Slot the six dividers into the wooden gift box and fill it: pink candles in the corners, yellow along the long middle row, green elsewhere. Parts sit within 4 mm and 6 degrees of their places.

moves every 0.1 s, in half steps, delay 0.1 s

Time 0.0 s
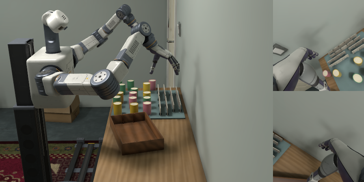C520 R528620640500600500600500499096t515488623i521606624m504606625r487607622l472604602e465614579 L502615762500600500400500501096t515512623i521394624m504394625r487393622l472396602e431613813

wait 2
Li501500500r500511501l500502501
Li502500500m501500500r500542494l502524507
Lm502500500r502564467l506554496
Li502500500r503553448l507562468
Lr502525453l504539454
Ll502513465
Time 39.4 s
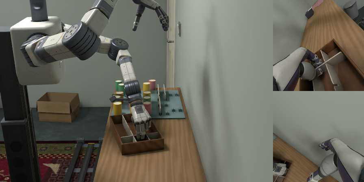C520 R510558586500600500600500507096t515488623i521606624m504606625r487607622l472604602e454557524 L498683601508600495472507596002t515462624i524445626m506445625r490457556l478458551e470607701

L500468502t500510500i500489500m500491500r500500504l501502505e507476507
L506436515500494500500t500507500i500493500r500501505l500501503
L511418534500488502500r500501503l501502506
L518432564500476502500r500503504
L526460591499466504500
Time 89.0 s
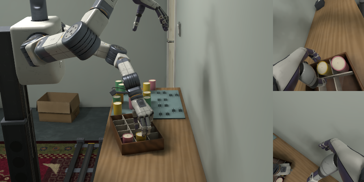C520 R510558586500600500600500507096t515488623i521606624m504606625r487607622l472604602e454557523 L500670597501600500450500587060t514491625i523416626m507416626r490460561l478461556e468612701

L487492617r500500502
L487500621r500500502
L489500622r500500502l500500502
L487500621r500500502
L487500621r500500502l500500502e458480609
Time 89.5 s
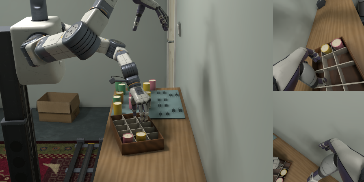C520 R510558586500600500600500507096t515488623i521606624m504606625r487607622l472604602e454557523 L497667625501600500450501587060t514491625i523416626m507416626r490460564l478461558e462611728

L487502621e453476604
L488500624
L489500622
L487500621
L487500621502502502500
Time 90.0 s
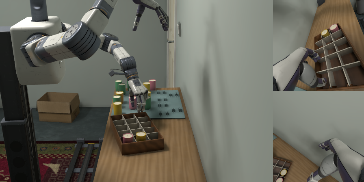C520 R510558586500600500600500507096t515488623i521606624m504606625r487607622l472604602e454557524 L494667653501600500450501587060t514491625i523416626m507416626r490460566l478461560e449605752

L487500621
L489500622e426462571
L487502619e423466565
L487500621500500500500e420468558
L487506619e421474550
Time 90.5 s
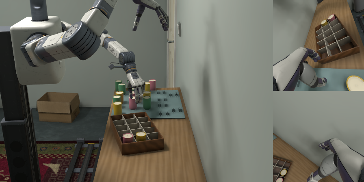C520 R510558586500600500600500507096t515488623i521606624m504606625r487607622l472604602e454557523 L491667681500600500451500587060t514491625i523416626m507416626r490460566l478461560e431598768

L490508614e429478539
L491516596e445484528
L493518568
L496516540
hold
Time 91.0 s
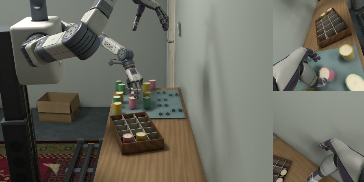C520 R510558586500600500600500507096t515488623i521606624m504606625r487607622l472604602e454557524 L488670704500600500451500587060t514491625i523416626m507416626r490460566l478461560e419594774

hold
L500502500
hold
Lt501495500i500504500m500505500
L500512500
L500524500500502500500i500505500m500505500
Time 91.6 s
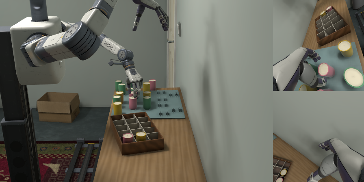C520 R510558586500600500600500507096t515488623i521606624m504606625r487607622l472604602e454557524 L488671705500600500451500587056t515489625i523418626m507418626r490460566l478461560e419595774

L500534500t500496500i500505500m500506500
L500534500t500496500i500505500m500506500
L500524500t500496500i500505500m500506500
Lt500496500i500505500m500506500
Lt500496500i500506500m500501500
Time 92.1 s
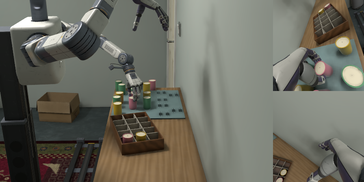C520 R510558586500600500600500507096t515488623i521606624m504606625r487607622l472604602e454557524 L488677705500600500452500588043t515483625i523425626m507426626r490460566l478461560e420597773

L500500500t500498499i500501499m500502499
Lt500493499i500502499m500504498r500499499l501500499
Lt501488498i500505499m499506498r500500497l501500497
Lt501487498m499506498
L500496500t501487498i499507499m500507498r500500497
L500482500m500508498r500500497l501500498
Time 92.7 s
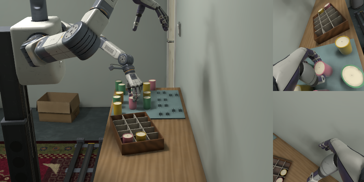C520 R510558586500600500600500507096t515488623i521606624m504606625r487607622l472604602e454557524 L488677705500600500452500588040t515481624i524426625m506427625r490460563l479461557e420597773

L500462498l501500498
L504432488t500487498r500500497l500500498
L506410473r500500497l500500498
L513410441
L520428412m500507499r500499497l500499498e556488479
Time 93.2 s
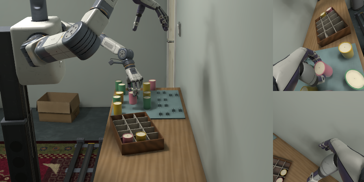C520 R510558586500600500600500507096t515488623i521606624m504606625r487607622l472604602e454557524 L489664702501600500452500588039t515482624i523427625m506428625r490460559l479461554e420593774

L526460389500500502500e581502462
L531482381e593510448
L530496377m500507498r499499499l500499499e595518438
L530498377e592518432
L528498375e589518425
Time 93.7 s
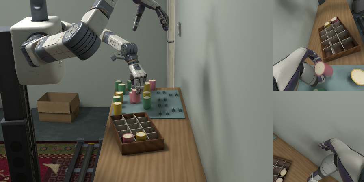C520 R510558586500600500600500507096t515488623i521606624m504606625r487607622l472604602e454557523 L495657676499600500452499587039t515482624i523427625m506428626r490459557l478459552e441595762

L530500375r500498499l500499499e586516417
L530500377
L530498377
L530498377
L530498377
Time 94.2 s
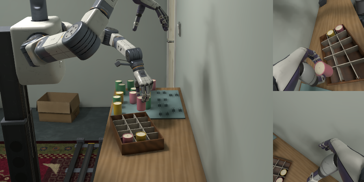C520 R510558586500600500600500507096t515488623i521606624m504606625r487607622l472604602e454557524 L502657647499600500452499587039t515482624i523427625m506428626r490457556l478458551e459599741

L530498377e554508393
L530498377e549502386
L528500379e541500385
L528500379498498498500
L527502385
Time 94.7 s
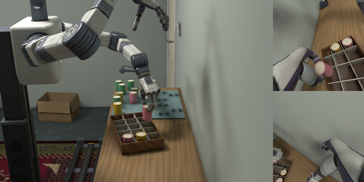C520 R510558586500600500600500507096t515488623i521606624m504606625r487607622l472604602e454557524 L509657618499600500452499587039t515482624i523427625m506428626r490457556l478458551e470601714

L525504393
L522506416
L515506442
L509504471
hold
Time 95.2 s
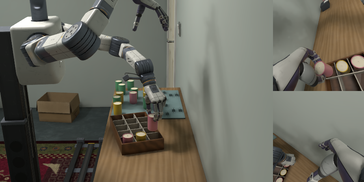C520 R510558586500600500600500507096t515488623i521606624m504606625r487607622l472604602e454557523 L514659598500600500451500587039t515482624i523427625m506428626r490457556l478458551e472602695

L502498502500500500500
L500498502
hold
hold
L500510500
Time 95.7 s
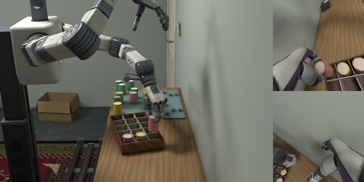C520 R510558586500600500600500507096t515488623i521606624m504606625r487607622l472604602e454557523 L514659597500600500451500587039t515482624i523427625m506428626r490457556l478458551e472602694

L500522500
L500546500e495516493
L500562500
L500572500500498498500
L500572500
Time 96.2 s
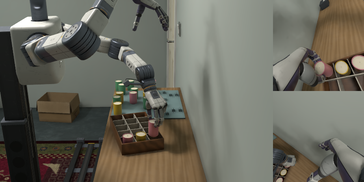C520 R510558586500600500600500507096t515488623i521606624m504606625r487607622l472604602e454557523 L515668597500600500451500587039t515482624i523427625m506428626r490457556l478458551e470607693

L500556500
L500540502
L500518500500500500500
hold
L500500500
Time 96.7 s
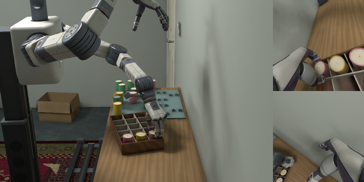C520 R510558586500600500600500507096t515488623i521606624m504606625r487607622l472604602e454557523 L514678597500600500450500587039t515482624i523427625m506428626r490457556l478458551e468612691

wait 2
Lt500493499i500503500m500503499
Lt499500500i500501500m500501500
Lt500502500i500498500m500498500
L502498500t500504500i500496500m500496500
L502484500t500509500i500489500m500487500r500501502l500501501
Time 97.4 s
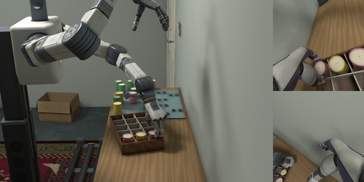C520 R510558586500600500600500507096t515488623i521606624m504606625r487607622l472604602e454557523 L514678597500600500450500587043t515484624i524426625m506427626r490457556l478458551e468612691

L501466506t500509500i500491500r500503503l501502505
L497448530500494500500t500504500m500493499r500502506l500501503
L496444562500488500500r500501504l501501506e510468575
L495458596500482500500l501501504e504474602
L493480618500480502500r500500502e492484616
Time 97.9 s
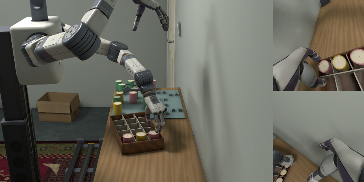C520 R510558586500600500600500507096t515488623i521606624m504606625r487607622l472604602e454557523 L514669604501600500446500584060t515491624i524416625m506416625r490459561l478460556e470606703

L491498630500476502500r500500502l500500502e479496620
L493500631500476502500r500500502l500500502e469498617
L492502628500476500500r500500502e464498610
L492500628500476500500r500500502
L491502630502476500500r500500502
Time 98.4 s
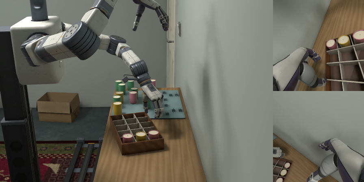C520 R510558586500600500600500507096t515488623i521606624m504606625r487607622l472604602e454557523 L512667634501600500431501573060t515491624i524416625m506416625r490460564l479461560e463606730

L493500631502476502500
L494502629502478502500
L492500628500478502500e437484589
L491500630500476500500e434480585
L491500630500476500500e431478578
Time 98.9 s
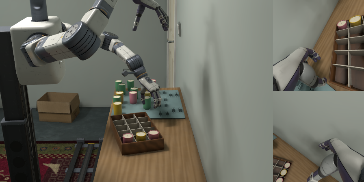C520 R510558586500600500600500507096t515488623i521606624m504606625r487607622l472604602e454557523 L511667664500600500419500558060t515491624i524416625m506416625r490460566l479461560e449603752

L494502629500476500500e430480570
L494504627500476500500
L493510620500478500500
L492514612502480500500
L496516588502484502500
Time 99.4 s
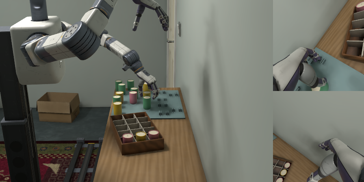C520 R510558586500600500600500507096t515488623i521606624m504606625r487607622l472604602e454557523 L509668694501600500409501542060t515491624i524416625m506416625r490460566l479461560e433600766

L496516562500488502500
L499512532500494500500
hold
hold
hold
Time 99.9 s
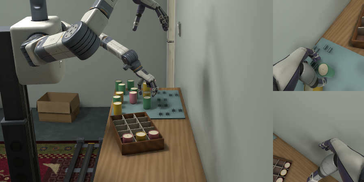C520 R510558586500600500600500507096t515488623i521606624m504606625r487607622l472604602e454557523 L508671705500600500407500535060t515491624i524416625m506416625r490460566l479461560e428599769

L500512498t500495500i500505500m500505500
L500524500
L498534500t500495500i500505500m500505500
L498532502t500496500i500505500m500505500
L498522500t500496500i500505500m500505500
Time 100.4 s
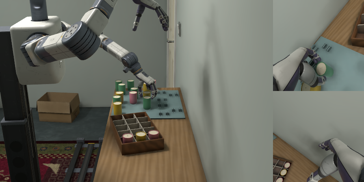C520 R510558586500600500600500507096t515488623i521606624m504606625r487607622l472604602e454557523 L508676705500600500407500536049t515485624i524422625m506422625r490460566l479461560e429601768

Lt500496500i500505500m500505500
Lt500496500i500505500m500505500
Lt500496500i500501500m500501500
Li500502500m500501500l500500499
L500498500t500491498i500504499m500503499r500500498l500500498
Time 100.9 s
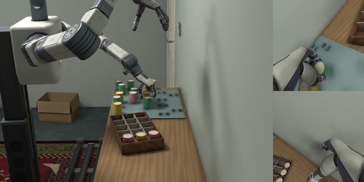C520 R510558586500600500600500507096t515488623i521606624m504606625r487607622l472604602e454557523 L508677704500600500407500536042t515482625i524425626m506425625r490460566l479461560e429602768

L500486500t501487498i499507499m500506499r500500497l501500497
L500466498t501488498m500506498
L499434492t501487498i499508499m500508498r500500497l501499497e501470508
L495412479r500500497e503464509
L488408451500498500500l500500498e516468499
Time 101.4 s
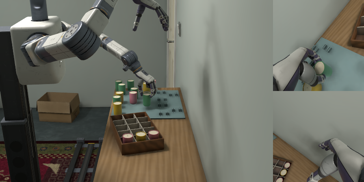C520 R510558586500600500600500507096t515488623i521606624m504606625r487607622l472604602e454557523 L508667703501600500406500535040t515481624i524427626m506427625r490460562l479460556e429598769

L480426422500498502500r500500497l500500498
L474456399500498502500
L473478388r500499497l500499498
L470496384500496500500
L470498382500496500500r500499498l500499498e568530440
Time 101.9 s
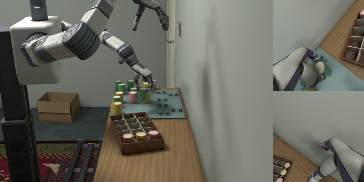C520 R510558586500600500600500507096t515488623i521606624m504606625r487607622l472604602e454557523 L502657681500600500406500534040t515481624i524427626m506427625r490459558l479459553e439599762

L468498383500496500500e570528430
L468498383e571524422
L468498382500498500500r499499499l500499499
L470500382500496500500
L470500384
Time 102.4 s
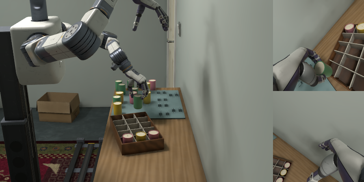C520 R510558586500600500600500507096t515488623i521606624m504606625r487607622l472604602e454557524 L495657654500600500405500531040t515481624i524427626m506427625r490458556l478458551e455606744

L470500384500496500500e554526393
L470500384e548520388
L470498382500498500500e543518383
L470500386500498500500e533518384
L469500388500496500500e525516382
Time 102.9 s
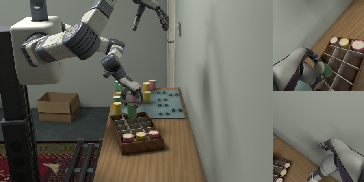C520 R510558586500600500600500507096t515488623i521606624m504606625r487607622l472604602e454557524 L488657626500600500404500529040t515481624i524427626m506427625r490458556l478458551e466612717

L471502392e516514387
L472504398e509510394
L478506422500498500500
L487506445
L494504473
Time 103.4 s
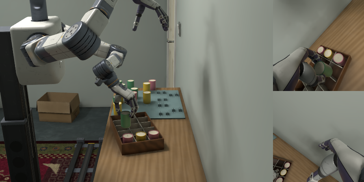C520 R510558586500600500600500507096t515488623i521606624m504606625r487607622l472604602e454557524 L482658605499600500404499526040t515481624i524427626m506427625r490458556l478458551e468614695

hold
hold
hold
hold
L498510500
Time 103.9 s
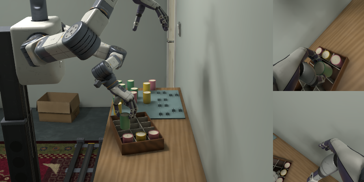C520 R510558586500600500600500507096t515488623i521606624m504606625r487607622l472604602e454557524 L482659604500600500404500526040t515481624i524427626m506427625r490458556l478458551e467614694

L498522500
L498544500
L500562500
L500574500498500498500
L500572502e486528502
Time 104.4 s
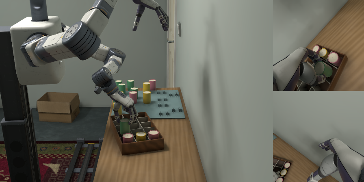C520 R510558586500600500600500507096t515488623i521606624m504606625r487607622l472604602e454557523 L482669604500600500404500527040t515481624i524427626m506427625r490458556l478458551e465620694

L498556502
L498540502
L500520500
hold
hold
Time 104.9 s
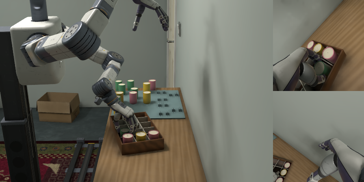C520 R510558586500600500600500507096t515488623i521606624m504606625r487607622l472604602e454557524 L482678604501600499404501527041t515482624i524426626m506426625r490457556l478458551e463623695

hold
L500502500t501490498i499505499m500505499r500499500
Lt500496500i500502500m500502500
Lt500501500i500499500m500499500r500501500
L500500500t500503500i500497500m500497500r500501500
L500486500t500505500i500495500m500495500
L499468504t500510500i500488500m500489500r500501504l501502502
L496446526500506500500t500507500i500491500m500492500l500501503
L491440557502512500500t500503500i500495500r500501508l500501504e516464565
L485456591500520500500l500501503e509462607
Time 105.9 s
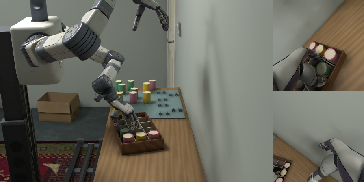C520 R510558586500600500600500507096t515488623i521606624m504606625r487607622l472604602e454557523 L481671607501600500404501528060t515491625i524415626m506416625r490459560l478459553e465619700

L480480614500524500500l501503504
L478498626500528502500r500500502l501502503
L477500628500528502500l501501503e464468648
L478502624502528500500r500500501e455460645
L478502624502528500500e441454642
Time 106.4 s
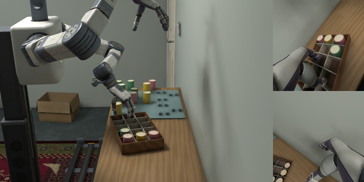C520 R510558586500600500600500507096t515488623i521606624m504606625r487607622l472604602e454557524 L477667634500600499412501547060t515490625i524416626m506416625r490460565l479462558e460612732

L478500624500528500500l500499501e427448638
L478500626500528502500
L478500626500528502500
L480502624500528502500
L479508620500526500500
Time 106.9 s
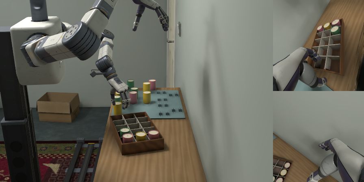C520 R510558586500600500600500507096t515488623i521606624m504606625r487607622l472604602e454557524 L471668663500600500425501566060t515490625i524416626m506416625r490460566l479461559e439599762

L480512610500524500500e401440573
L484516587500520500500
L492518560500514500500
L497514530
hold
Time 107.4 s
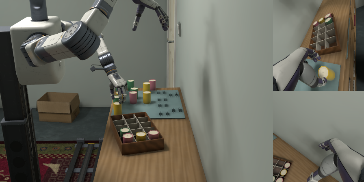C520 R510558586500600500600500507096t515488623i521606624m504606625r487607622l472604602e454557523 L468671684501600499437501577060t515490625i524416626m506416625r490460566l479461559e423590773

hold
hold
hold
L498514500502500502500t500495500i500504500m500505500
L500526500
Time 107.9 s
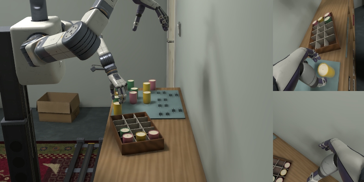C520 R510558586500600500600500507096t515488623i521606624m504606625r487607622l472604602e454557524 L468671684500600500437501578058t515490625i524416626m506417625r490460566l479461559e423590773

L500534500m500505500
L500530500t500496500i500505500m500505500
L500522500t500496500i500505500m500505500
Lt500496500i500506500m500505500
L500502500t500496500i500506500m500505500
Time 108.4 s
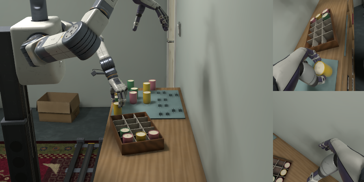C520 R510558586500600500600500507096t515488623i521606624m504606625r487607622l472604602e454557524 L468677684500600500437500578044t515483625i524424626m506425625r490460566l479461559e424593772

Lt500501500i500506500m500505500
Li500504500m500500499
L500498500t500494499i500503499m500502499
L500486502t501487498i499503499m500503499r500500497l500500498
L500468500t501484498i499505499m500506499
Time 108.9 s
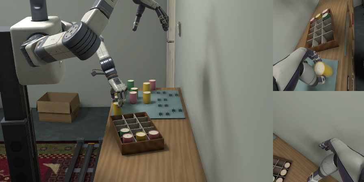C520 R510558586500600500600500507096t515488623i521606624m504606625r487607622l472604602e454557523 L468677684499600500437500578041t515483624i524427626m506427625r490460565l479461559e424593772

L504436490500498500500t501486498i499506499r500500497l501500497
L508412477i499508498m500508498r500500497
L518410450500494500500t501487498i499509498r500500497l501499498e541470484
L528426426500490500500l501500498
L536456402500486500500i499507499r500500497l500500498
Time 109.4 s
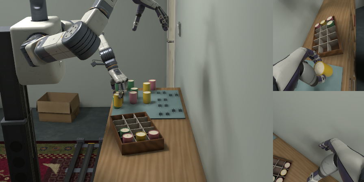C520 R510558586500600500600500507096t515488623i521606624m504606625r487607622l472604602e454557524 L470660677500600500434500575039t515482625i524428625m506427625r490460561l479460555e430587770

L542478391500486500500
L543494385500486500500r500499497l500500498
L543498385500484500500e606528395
L540500387500484500500r500499498l500499498e594524392
L542500387500484498500e583522388
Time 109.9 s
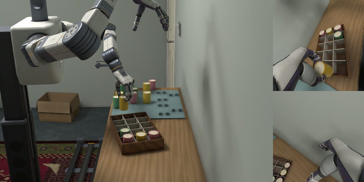C520 R510558586500600500600500507096t515488623i521606624m504606625r487607622l472604602e454557524 L480657651499600500425499566039t515482625i524427626m507427625r490459557l479460553e455593749

L542500387500486498500e571524386
L543498385500486498500r500499499l500499499e561522382
L540500389500486500500e551518383
L540500391500484500500e541516381
L539504395500486500500r499498499e532512388
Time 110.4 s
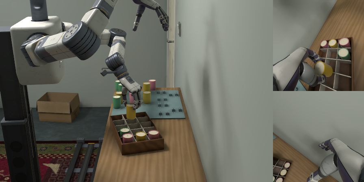C520 R510558586500600500600500507096t515488623i521606624m504606625r487607622l472604602e454557524 L490658625499600501418499557039t515482625i524427626m507427625r490458556l478459551e469598722

L536504402498486498500e523510394
L528506424498490498500
L518504448498492498500
L510504475
hold
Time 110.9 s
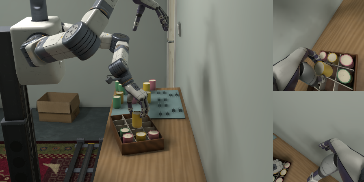C520 R510558586500600500600500507096t515488623i521606624m504606625r487607622l472604602e454557524 L496659608499600500414499550039t515482625i524427626m507427625r490457556l478458551e472600704

hold
hold
L500498500
L500504500
L500514500
L500534500
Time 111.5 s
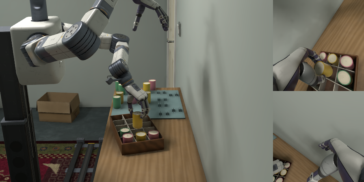C520 R510558586500600500600500507096t515488623i521606624m504606625r487607622l472604602e454557524 L496660608500600500414500550039t515482625i524427626m507427625r490457556l478458551e472601704

L500554500
L500570500
L502576500e489536492
L500566500500500498500
L500548500
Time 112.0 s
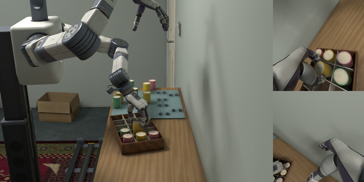C520 R510558586500600500600500507096t515488623i521606624m504606625r487607622l472604602e454557524 L496674608500600500414499550039t515482625i524427626m507427625r490457556l478458551e470609702

L498528500
hold
L500506502
hold
hold
